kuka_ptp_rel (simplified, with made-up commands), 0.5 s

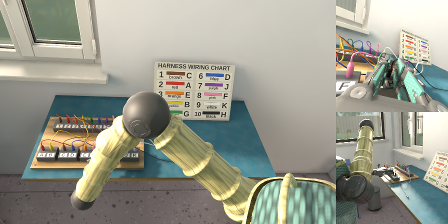R joints 133 -13 21 111 -88 -98 -20, 703 -178 81, 33 -94 1, -94 -33 -1, 18. Torso joints 466. Base. Camera 203 246 931, 37 -62 -69, -81 -58 10

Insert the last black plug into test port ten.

PTP_REL {A1 6.29, A2 4.58, A3 2.83, A4 -3.30, A5 14.73, A6 -3.79, A7 -2.43}
GRIP(32.0)
